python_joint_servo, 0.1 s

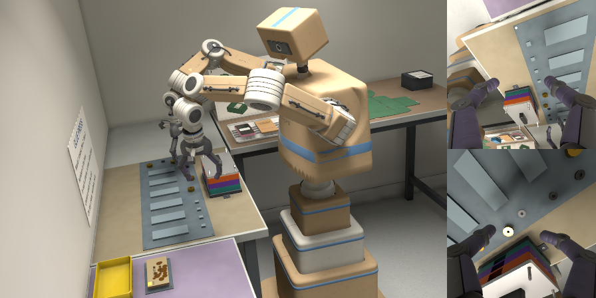R joints 125 14 -129 82 -64 35 -75, 467 -213 86, -1 0 -100, -63 -77 0, 64, tips 0 -47 146, 0 34 135. L joints 134 24 -121 86 -69 47 -42, 430 198 182, -6 -23 -97, 96 -27 0, 68, tips 0 43 146, 0 -42 147. Torso joints 395. Base. Camera 509 1498 810, -11 -92 -39, -98 17 -12
right.servo_j([2.176, 0.241, -2.252, 1.426, -1.113, 0.605, -1.314])
right.gripper.move(0.064)
right.move_thumb(0.000, -0.047, 0.146)
right.move_index(0.000, 0.034, 0.135)
left.servo_j([2.341, 0.425, -2.106, 1.503, -1.196, 0.824, -0.740])
left.gripper.move(0.068)
left.move_thumb(0.000, 0.043, 0.146)
left.move_index(0.000, -0.042, 0.147)
torso.move(0.395)
base.move(0.000, 0.000, 0.000)

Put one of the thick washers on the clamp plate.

right.servo_j([2.062, 0.268, -2.200, 1.424, -1.123, 0.485, -1.329])
right.gripper.move(0.049)
right.move_thumb(0.000, -0.039, 0.139)
right.move_index(0.000, 0.024, 0.131)
left.servo_j([2.341, 0.426, -2.106, 1.504, -1.196, 0.823, -0.740])
left.gripper.move(0.069)
base.move(0.000, 0.000, -0.001)
